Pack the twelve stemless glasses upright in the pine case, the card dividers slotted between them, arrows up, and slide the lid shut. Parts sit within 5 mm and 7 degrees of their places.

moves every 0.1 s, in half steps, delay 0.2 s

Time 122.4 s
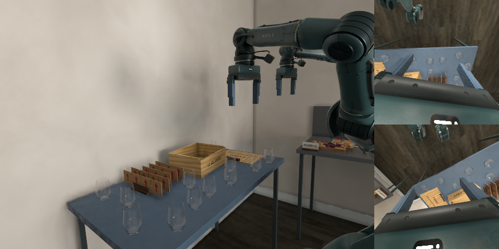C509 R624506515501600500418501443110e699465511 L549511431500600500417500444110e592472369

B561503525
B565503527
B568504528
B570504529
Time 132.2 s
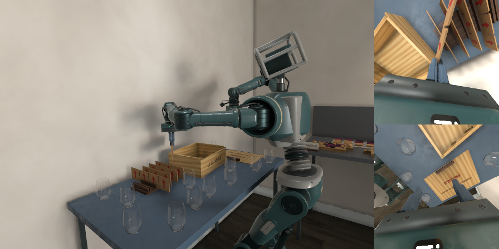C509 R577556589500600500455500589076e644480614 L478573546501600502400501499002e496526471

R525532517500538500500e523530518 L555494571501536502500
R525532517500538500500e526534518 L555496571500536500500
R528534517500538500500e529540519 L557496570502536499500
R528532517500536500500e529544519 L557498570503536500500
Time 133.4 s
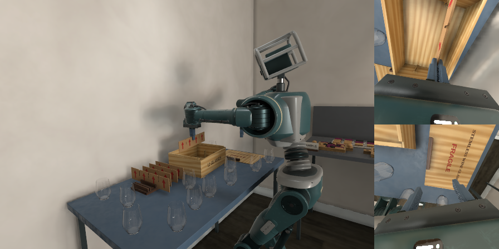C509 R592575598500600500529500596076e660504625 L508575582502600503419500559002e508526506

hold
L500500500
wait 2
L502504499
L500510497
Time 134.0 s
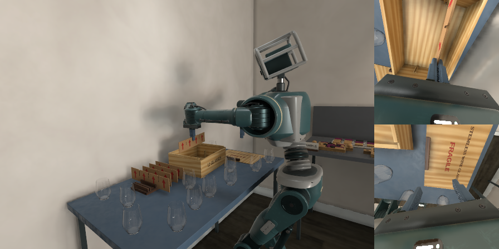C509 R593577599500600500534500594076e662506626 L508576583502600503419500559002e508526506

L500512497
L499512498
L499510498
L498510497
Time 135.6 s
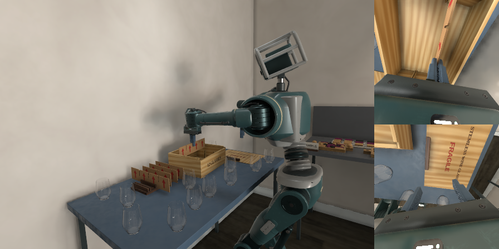C509 R593577599500600500534500594076e662506626 L508587582501600500420500559002e509531506

L500522500
L500522500
L500534500
L500548500
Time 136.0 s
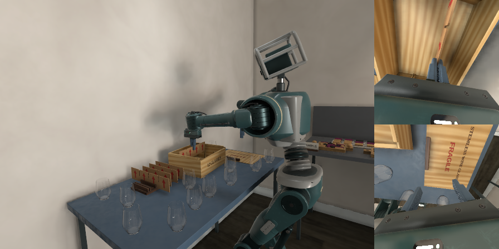C509 R593577599500600500534500594076e662506626 L508593582500600500419500559002e509534507

L500552500
L500546500
L500534500
L500522500
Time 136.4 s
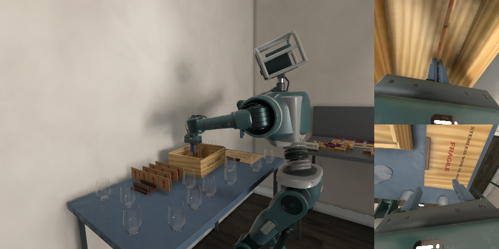C509 R593577599500600500534500594076e662506626 L508602582501600500419500559002e510539507

L498512501
L500506500
L500504500
hold
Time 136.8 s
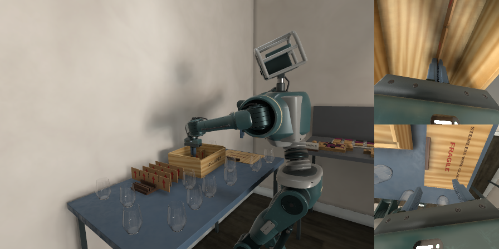C509 R593577599500600500534500594076e662506626 L508607582500600500419500559002e511542507

hold
L500504500500500500520
hold
hold
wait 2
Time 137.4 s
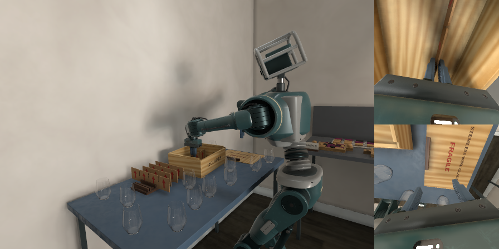C509 R593577599500600500534500594076e662506626 L508607582500600500419500559015e511542507

hold
hold
L500496500
L500484500
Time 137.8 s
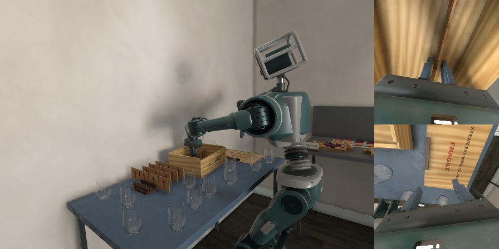C509 R593577599500600500534500594076e662506626 L508607582500600500419500559022e511542507

L500466500e493478498
L500444500e490464497
L500420500
L495418494500496500500
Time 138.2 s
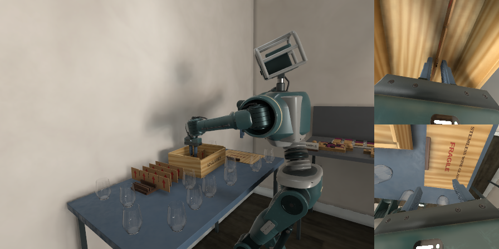C509 R593577599500600500534500594076e662506626 L508604582500600500419500559022e511540507

L486434481500488500500
L471456464500480500500
L456472448499470498500
L449484438499464498500
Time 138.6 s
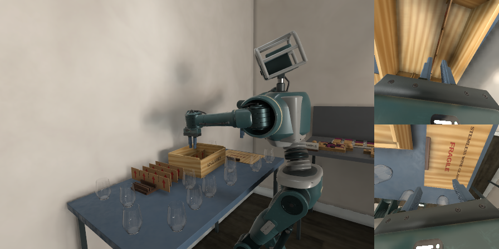C509 R593577599500600500534500594076e662506626 L507588580500600500417500556022e508532505

L448494437500462500500
L448500434500462500500e474494435
L447502435500462500500
L447500435500462500500
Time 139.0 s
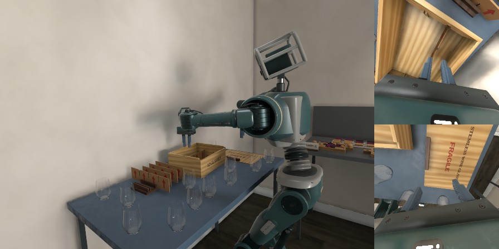C509 R593577599500600500534500594076e662506625 L496584568500600500406500534022e502531493

L447502435500462500500
L447504435500464500500
L447502435499464498500
L447502435499462498500
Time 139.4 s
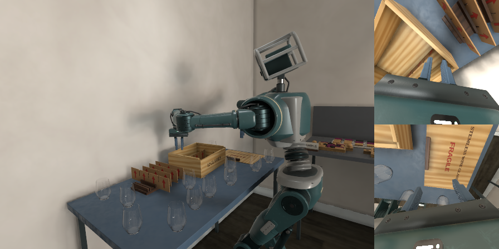C509 R593577599500600500534500594076e662507625 L485584554500600501400500506022e497531479

L447502435500462500500
L447502435500462500500e497492452
L447502435500462500500
L447502435498462501500
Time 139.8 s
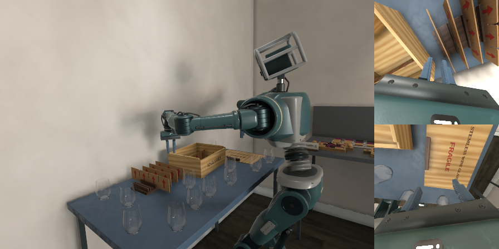C509 R593577599500600500534500594076e662507625 L473584540501600501403501478022e496531468

L450504435498464501500
L448504437500464500500
L447508435500462500500
L447516435500462500500
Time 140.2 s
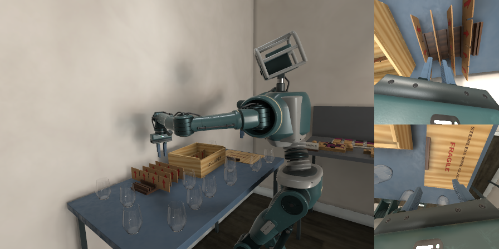C509 R593577599500600500534500594076e662506626 L463585527500600500411500454022e496531458

L449526438500464500500
L456536448500470500500
L471544464500480500500
L487540482498490501500
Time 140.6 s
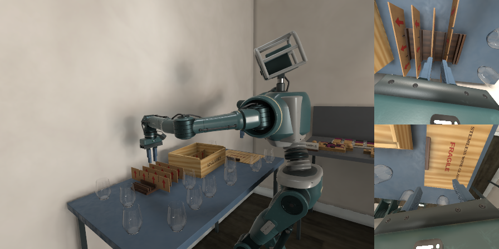C509 R593577599500600500534500594076e662506626 L451588512501600500429501429022e497532452

L495526496
L500512500e500496500
L501504502
L500500500
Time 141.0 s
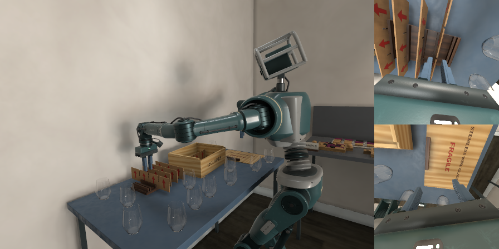C509 R593577599500600500534500594076e662506626 L447596507500600500437500422022e497535452

hold
hold
hold
L500510500
L500522500
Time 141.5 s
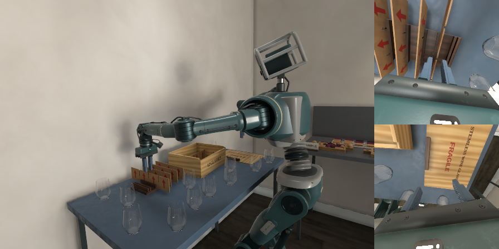C509 R593577599500600500534500594076e662507625 L447597507500600500437500423022e497534452

L500530500
L500534500
L500528500
L500518500
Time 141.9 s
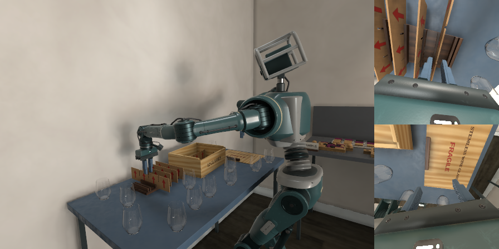C509 R593577599500600500534500594076e662507625 L447601507500600500437500423022e497536452

L500508500
hold
hold
L500500500500500500478
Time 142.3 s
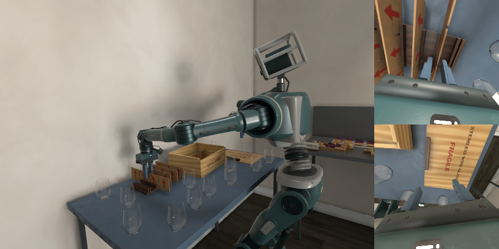C509 R593577599500600500534500594076e662507625 L447605507500600500437500423022e498538453

hold
hold
hold
hold
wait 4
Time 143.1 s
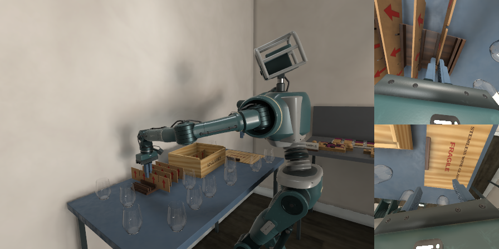C509 R593577599500600500534500594076e662507625 L447605507500600500437500423004e498538453

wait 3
L500496500
L500478500
L501454502
L506426505502502499500
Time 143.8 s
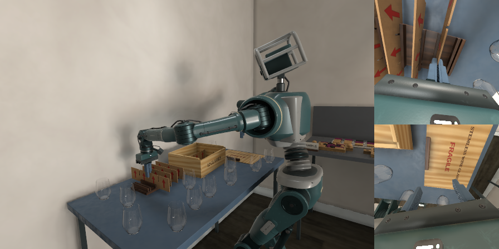C509 R593577599500600500534500594076e662507625 L447604507500600500437500423002e498538453

L516408511502508499500
L532404526500518500500
L547414540500528500500e498468501
R500500500 L560436550500534500500e498470507
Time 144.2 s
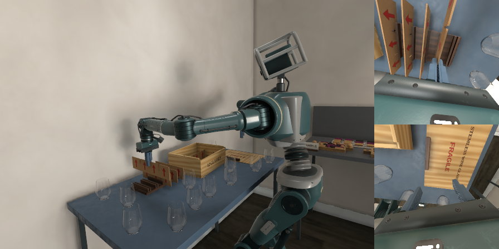C509 R593577599500600500534500594076e662507625 L449588509500600501433501425002e497533451

L566460556500538500500
L567480557502538499500
L567488557502538499500
L567494557502538499500
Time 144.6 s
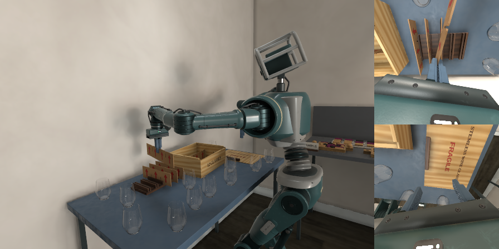C509 R593577599500600500534500594076e662507626 L462575520500600501416500445002e497527452

L567496557502538499500
L567496557502538499500
L567496557500540500500
L567496557500538500500e499496543
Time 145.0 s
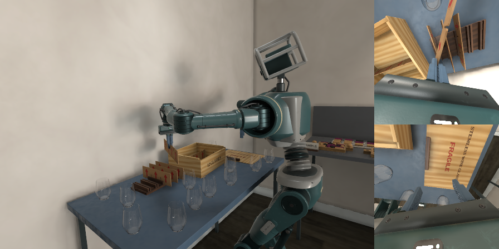C509 R593577599500600500534500594076e662507625 L476574532501600502404501471002e496527458

L567496557502538499500e501494544
L567494557502538499500e502492546
L567496557503538500500
L567494557503538500500
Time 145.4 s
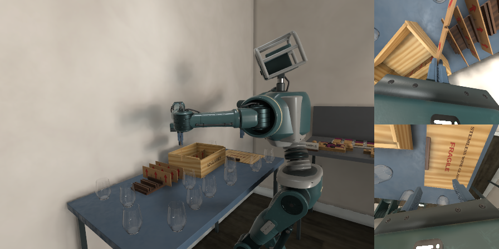C509 R593577599500600500534500594076e662506626 L489573543501600502400501496002e496527467

L567496557500538500500
L566496556500538500500
L566498556502538499500
L566500556502538499500
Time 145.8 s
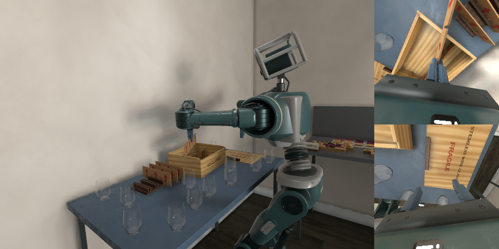C509 R593577599500600500534500594076e662506625 L506572557502600502404501528002e497526479

L562506554503536500500
L549512543503528500500e517498547
L534518529500520500500
L518518514500510500500
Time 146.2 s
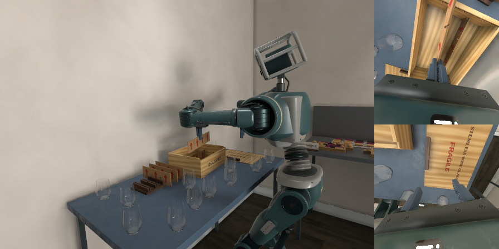C509 R593577599500600500534500594076e662506625 L518572567503600503414501551002e501527492

L506516505
L500508500
hold
hold
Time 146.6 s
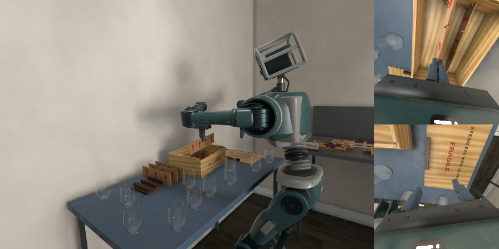C509 R593577599500600500534500594076e662506625 L523576571503600503419501559002e503528497

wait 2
L500506500
L500510500
L500512500
L499510498
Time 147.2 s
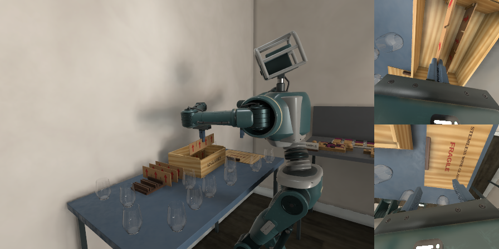C509 R593577599500600500534500594076e662506625 L523577571503600503419501559002e503528497

L498510497
L496508495
L498514497498500501500
L500520500
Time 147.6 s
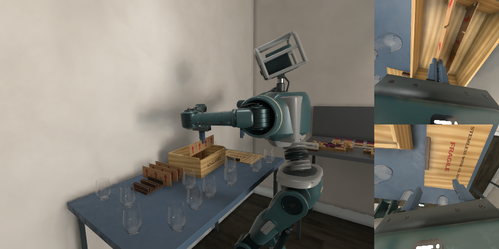C509 R593577599500600500534500594076e662506625 L523579571503600503419501559002e503529496

L500524500497500502500
L501522502
L501514502498500501500
hold
